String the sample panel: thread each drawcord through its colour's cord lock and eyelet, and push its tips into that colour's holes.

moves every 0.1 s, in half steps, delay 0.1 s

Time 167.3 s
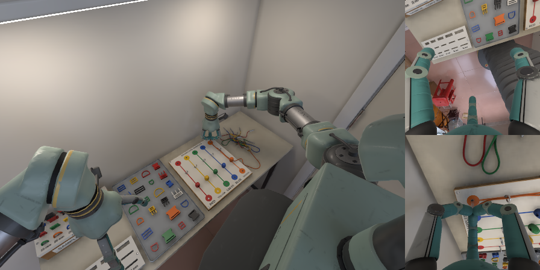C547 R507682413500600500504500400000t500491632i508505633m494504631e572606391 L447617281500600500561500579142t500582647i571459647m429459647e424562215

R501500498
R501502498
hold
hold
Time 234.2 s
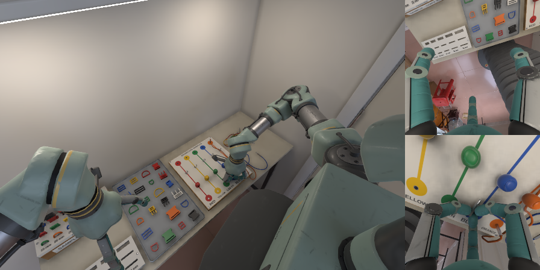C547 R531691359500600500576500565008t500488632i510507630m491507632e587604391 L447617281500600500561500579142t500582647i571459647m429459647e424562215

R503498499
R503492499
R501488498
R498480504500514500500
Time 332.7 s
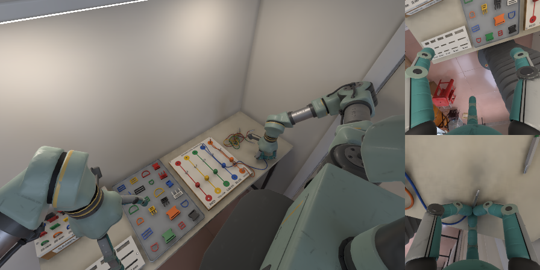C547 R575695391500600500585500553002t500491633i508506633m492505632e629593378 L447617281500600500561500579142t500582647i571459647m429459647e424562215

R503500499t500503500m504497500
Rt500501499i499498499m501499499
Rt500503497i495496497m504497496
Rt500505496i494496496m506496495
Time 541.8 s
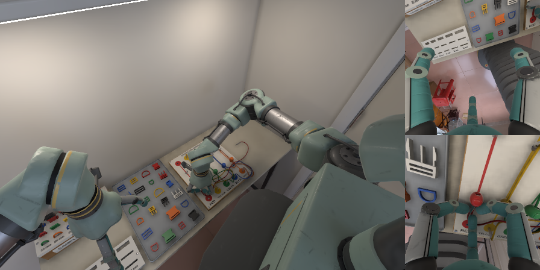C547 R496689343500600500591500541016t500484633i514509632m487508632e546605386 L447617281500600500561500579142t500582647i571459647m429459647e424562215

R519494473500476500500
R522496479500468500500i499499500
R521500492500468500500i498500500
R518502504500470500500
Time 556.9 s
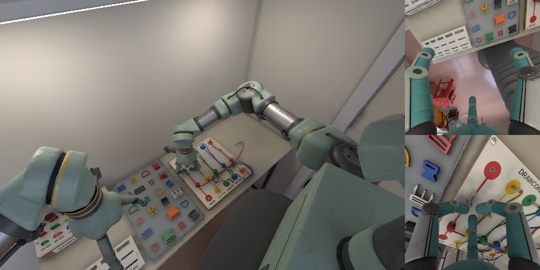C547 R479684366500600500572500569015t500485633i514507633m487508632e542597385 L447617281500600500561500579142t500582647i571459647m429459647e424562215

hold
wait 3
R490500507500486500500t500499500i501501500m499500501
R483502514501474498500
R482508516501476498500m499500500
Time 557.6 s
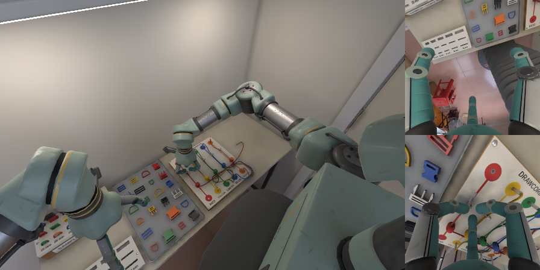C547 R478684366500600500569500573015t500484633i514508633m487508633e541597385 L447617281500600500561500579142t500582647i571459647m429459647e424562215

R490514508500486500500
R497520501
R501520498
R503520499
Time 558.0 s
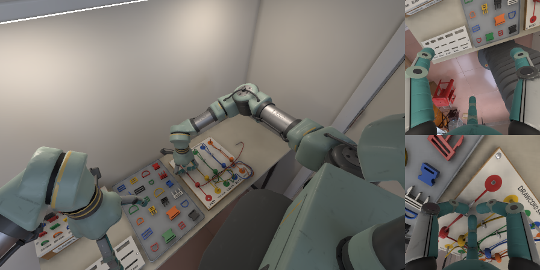C547 R476688368500600500562500578017t500484633i514508633m486508632e538598384 L446617281500600500561500579142t500582647i571459647m429459647e424562215

R502518501
R503512499
hold
hold
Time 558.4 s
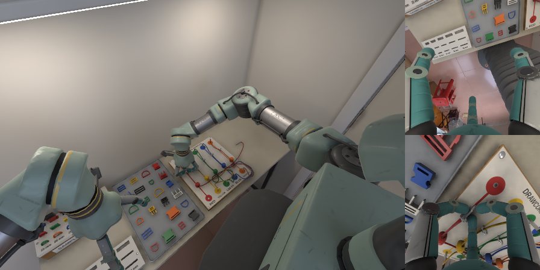C547 R476691368500600500562500578016t500484633i514508633m486508632e538601383 L447617281500600500561500579142t500582647i571459647m429459647e424562215

Rt500503500i498499500m502499500
Rt500505500i495498500m504498500
Rt500505500
Rt500505500i495497500m504498500
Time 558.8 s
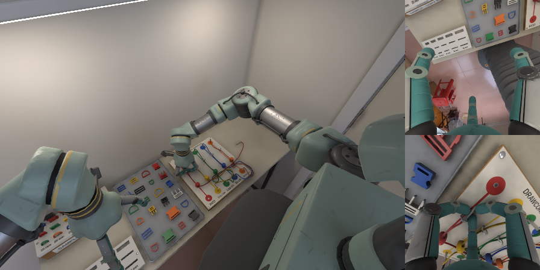C547 R476691368500600500562500578011t500487633i512507633m488507633e538601383 L447617281500600500561500579142t500582647i571459647m429459647e424562215

Rt500499500i501500500m504497500
Rt500502498i497498497m502498498
Rt500504496i495496495m504497496
Rt500506495i492495494m505497494
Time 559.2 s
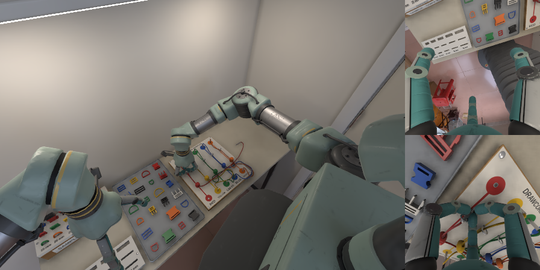C547 R476691368500600500562500578008t500488633i511507633m491506633e538601383 L447617281500600500561500579142t500582647i571459647m429459647e424562215

Rt500505497m505497496
Rt500504498i496497498m504496497
hold
R490494507500494500500i498499500
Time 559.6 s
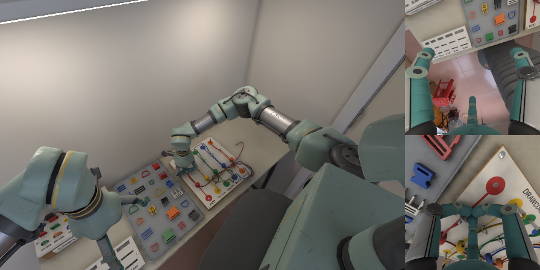C547 R476691368500600500562500578002t500490631i507504630m492505631e538601383 L447617281500600500561500579142t500582647i571459647m429459647e424562215

R477492516500486500500
R462490531502482501500
R453490540502482501500t500502499i501501501m502496498
R450492548500484500500
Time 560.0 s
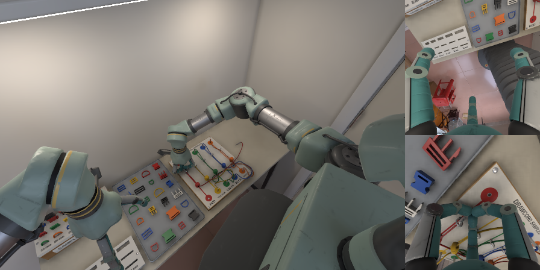C547 R472690372500600500556500583002t500490632i506504630m492505631e536600382 L447617281500600500561500579142t500582647i571459647m429459647e424562215

R452494549500486500500
R467500535i499499499
R484508517502494501500i499499500m502498499
hold
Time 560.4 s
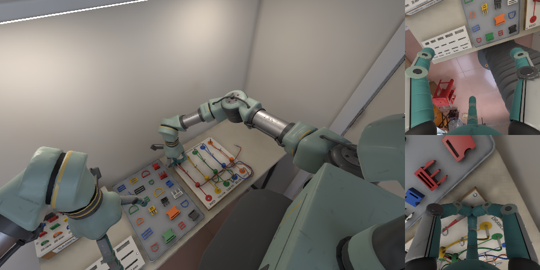C547 R463690380501600500549500587002t500491632i507504631m492504632e528601377 L446617281500600500561500579142t500582647i571459647m429459647e424562215

R503504499
Ri498499499m502497498
Rt500503499i498499498m503497497
hold
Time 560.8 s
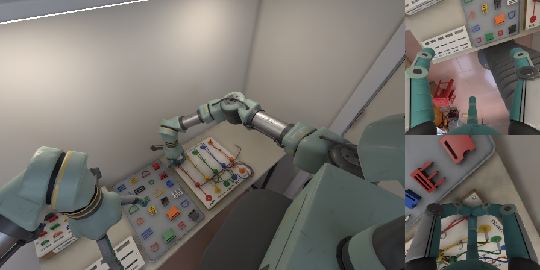C547 R463691380500600500548499588002t500490632i507504631m492504632e528602377 L447617281500600500561500579142t500582647i571459647m429459647e424562215

Rm503498498
Rt500501499i499499499m501499499
Rt500499500i501500500m499500500
Rt500497500i502501500m498501500
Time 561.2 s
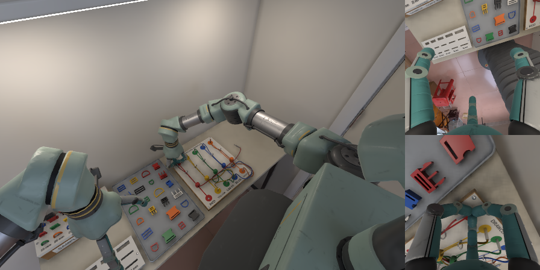C547 R463691380500600500548499588002t500491632i507504631m491504632e528602377 L447617281500600500561500579142t500582647i571459647m429459647e424562215

Rt500496500i503502500m497502500
Rt500495500i504502500m496502500
Ri505503501m496502500
hold
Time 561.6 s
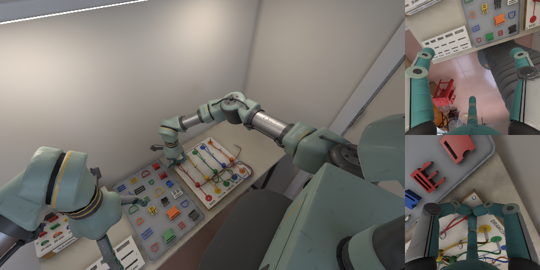C547 R463691380500600500548499588010t500486632i510506631m488506632e528602377 L447617281500600500561500579142t500582647i571459647m429459647e424562215

R503496499
R505482498500502500500
R509464495500506500500
R524460485500526500500t500499501i501500501m500501501
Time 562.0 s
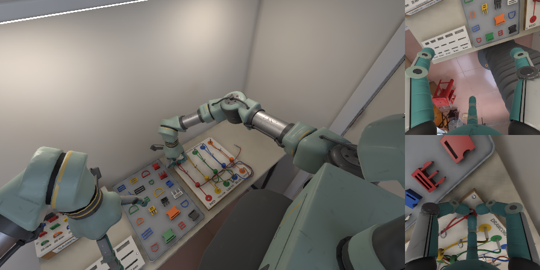C547 R463690380500600500549499587015t500485632i513507632m486507632e528602377 L447617281500600500561500579142t500582647i571459647m429459647e424562215

R545472472500546500500
R555486465499556502500
R551492468499552502500
R534494478500534500500i500501500
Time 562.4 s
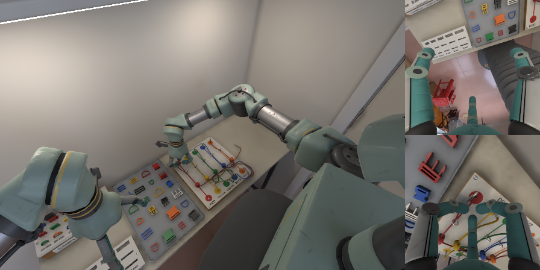C547 R471685375500600501570500571016t500484633i514507632m486508633e534598381 L447617281500600500561500579142t500582647i571459647m429459647e424562215

R518496488
R506498496498504499500
R503498499498502499500
hold
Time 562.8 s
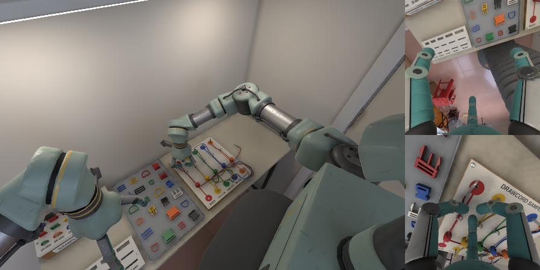C547 R474685373500600500578500563016t500484633i513508632m486508633e538598383 L447617281500600500561500579142t500582647i571459647m429459647e424562215

hold
hold
R488512492500490500500
R474526489500482500500
R475534487500482500500
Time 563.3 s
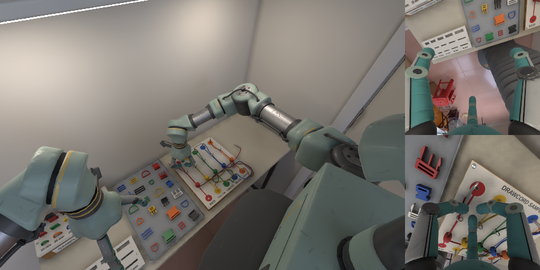C547 R472686373500600500576500565016t500484633i513508632m486508633e537598383 L447617281500600500561500579142t500582647i571459647m429459647e424562215

R485526493
R497516497
hold
hold
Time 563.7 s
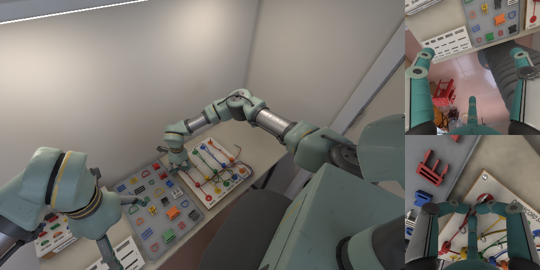C547 R469691372500600500572500570016t500484632i513508632m486508633e533602380 L446617281500600500561500579142t500582647i571459647m429459647e424562215

hold
hold
Rt500505500i496497500m504497500
hold
Rm504497500
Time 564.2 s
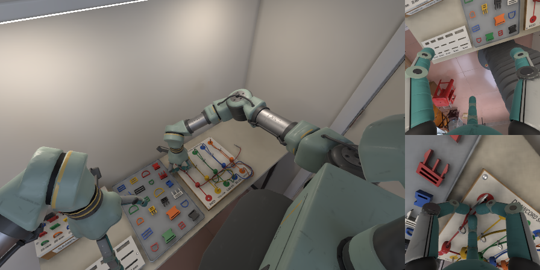C547 R469691372500600500572500570012t500487632i512507632m488507632e533602380 L447617281500600500561500579142t500582647i571459647m429459647e424562215

Rt500504500i496498500m504498500
Rt500504500i496498500m504498500
Rt500504500i496498500m504498500
Ri501500500m504498500
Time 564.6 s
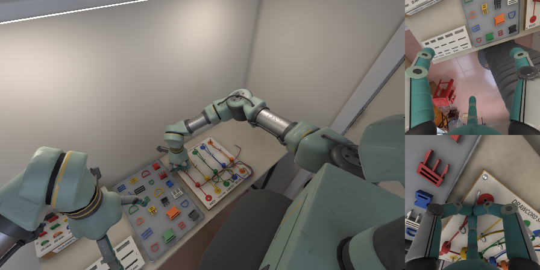C547 R469691372500600500572500570002t500491633i508505633m493504632e533602380 L447617281500600500561500579142t500582647i571459647m429459647e424562215

Rt500499500m504497500
Rm505497500
hold
Rm505497500
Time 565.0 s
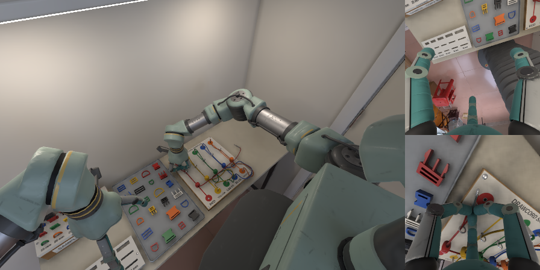C547 R470691372500600500572500569002t500490633i510506633m495502633e533602380 L447617281500600500561500579142t500582647i571459647m429459647e424562215

Rt500502499i498499499m503499498
Rt500505497i495497496m505498495
Ri495497497
hold
hold
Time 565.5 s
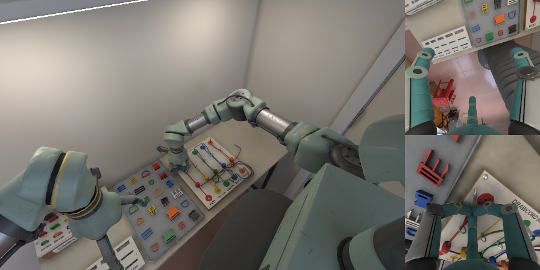C547 R469691372500600500572500570000t500491633i508505631m495503633e533602380 L446617281500600500561500579142t500582647i571459647m429459647e424562215

R504498500
R504496500
R502492501
R502486501t500503498i498499499m505497497
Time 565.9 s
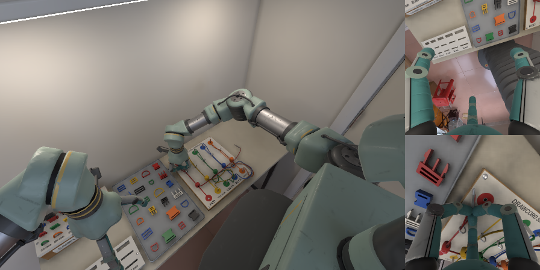C547 R470691372500600500572500569000t500491633i507504631m495503633e533602380 L447617281500600500561500579142t500582647i571459647m429459647e424562215

R503474499t500502499i499499500m504497498
R503460497
R500450500501500503500i499499499
R497448507502498505500t500503498
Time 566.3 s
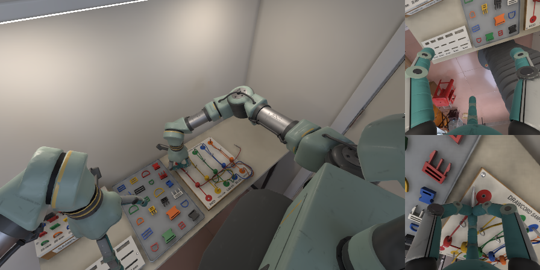C547 R470686372500600500572500569000t500490633i508504632m495503633e534599381 L447617281500600500561500579142t500582647i571459647m429459647e424562215

R494456517503498508500
R491468525502496510500
R492482523502498510500
R495490515
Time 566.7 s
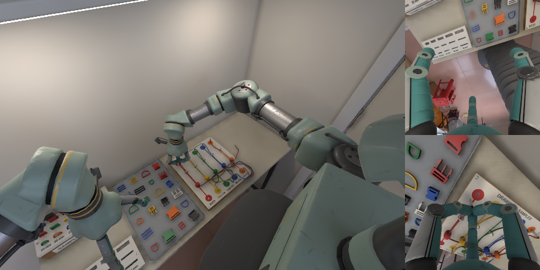C547 R468679375495600501571503571000t500491633i508504632m495503633e536595383 L447617281500600500561500579142t500582647i571459647m429459647e424562215

hold
hold
hold
hold
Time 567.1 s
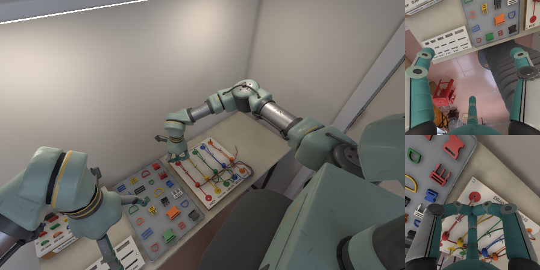C547 R467679377493600502571504571000t500491633i508504632m495503633e537594383 L447617281500600500561500579142t500582647i571459647m429459647e424562215

hold
hold
hold
Ri497499499m505497497
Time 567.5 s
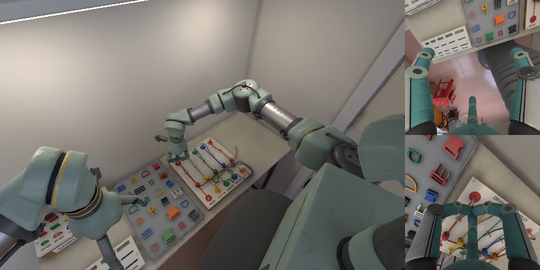C547 R467679377493600502571503571000t500491633i508504632m495503633e537594383 L447617281500600500561500579142t500582647i571459647m429459647e424562215

hold
hold
Rt500504498i497499498m505497496
hold
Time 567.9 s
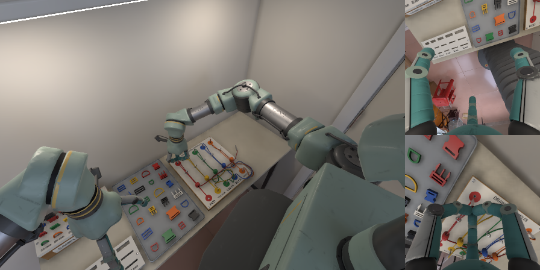C547 R467679377493600502571503571000t500490633i508504632m495503634e537594383 L447617281500600500561500579142t500582647i571459647m429459647e424562215

hold
Rt500504497
hold
Rm506496496
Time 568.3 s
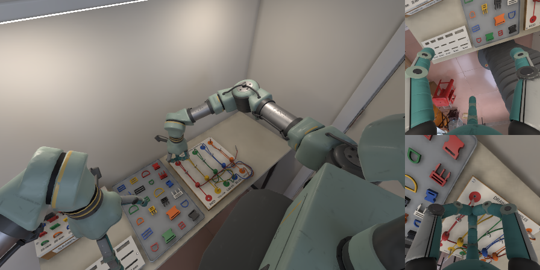C547 R467679377493600502571503571000t500491633i508504632m495503634e537594383 L447617281500600500561500579142t500582647i571459647m429459647e424562215

hold
R503500499501500503500i496498497
R504504500504500515500
R508508501508500526500m506496495
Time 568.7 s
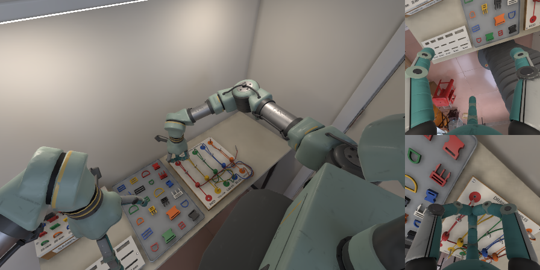C547 R467679377492600502571504571000t500491633i508504632m495503634e537595383 L447617281500600500561500579142t500582647i571459647m429459647e424562215

R509510504508500530500
R509508504507500527500t500505497
R506504501504500520500
hold
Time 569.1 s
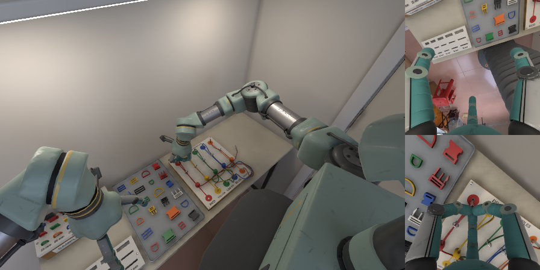C547 R468681378476597507569512571000t500491633i508504632m495503634e546597387 L447617281500600500561500579142t500582647i571459647m429459647e424562215

hold
hold
hold
hold
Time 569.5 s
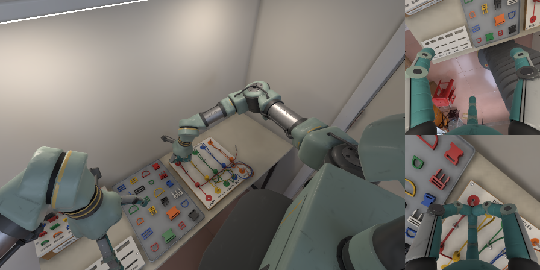C547 R468681377473596507569514571000t500491633i508504632m495503634e548598388 L446617281500600500561500579142t500582647i571459647m429459647e424562215

hold
hold
hold
R499496502
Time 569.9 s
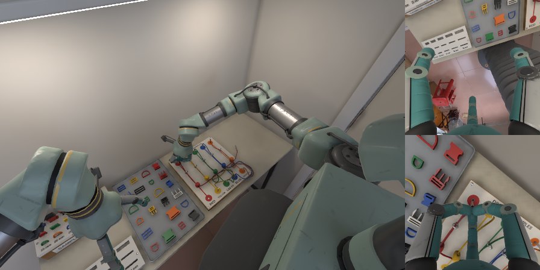C547 R468681377473596507569514571000t500491633i508504632m495503634e548598388 L447617281500600500561500579142t500582647i571459647m429459647e424562215

R498496504
R498496505
R498498504
hold
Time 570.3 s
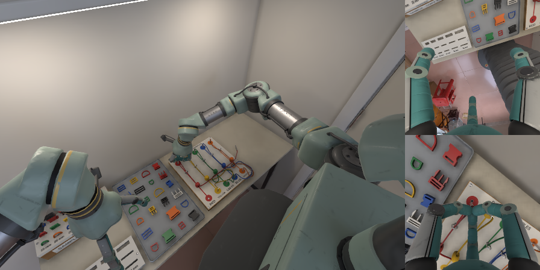C547 R468681378473596507569514571000t500491633i508504632m495503634e548598388 L447617281500600500561500579142t500582647i571459647m429459647e424562215

hold
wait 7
R501492498
R501490498499500497500
R498488499497500488500
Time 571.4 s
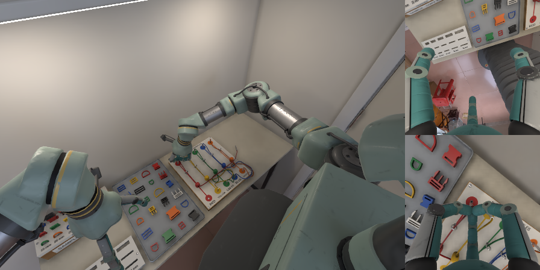C547 R467681379473596507569514571000t500491633i508504632m495503634e548598387 L447617281500600500561500579142t500582647i571459647m429459647e424562215

R496490498495500478500
R493492497493500471500
R494496495492500470500
R495498496494500480500
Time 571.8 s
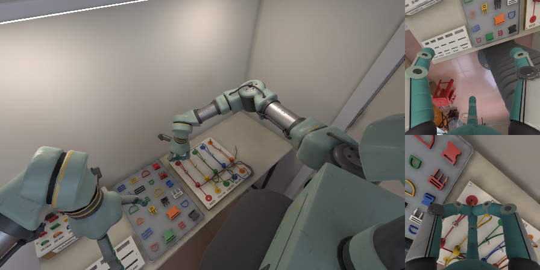C547 R467680379484599505570508571000t500491633i508504632m495503634e542596385 L447617281500600500561500579142t500582647i571459647m429459647e424562215

hold
hold
hold
hold
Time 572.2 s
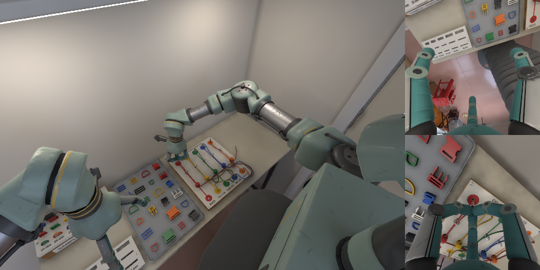C547 R466680378493600502571504571000t500491633i508504632m495503634e536595383 L446617281500600500561500579142t500582647i571459647m429459647e424562215

hold
hold
hold
hold
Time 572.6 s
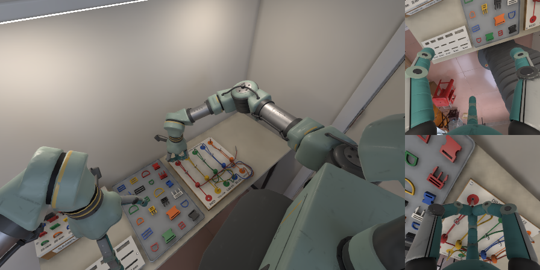C547 R466680378493600502571504571000t500491633i508504632m495503634e536595383 L447617281500600500561500579142t500582647i571459647m429459647e424562215

hold
hold
hold
R500496500
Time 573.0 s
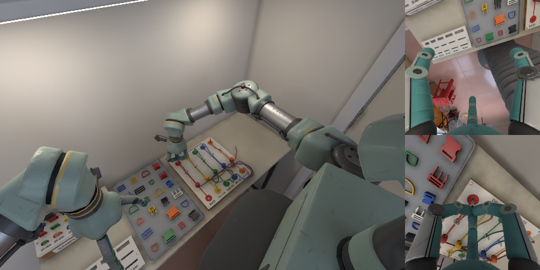C547 R466680378493600502571504571000t500491633i508504632m495503634e536595383 L447617281500600500561500579142t500582647i571459647m429459647e424562215

R497496501
R497496501
hold
hold
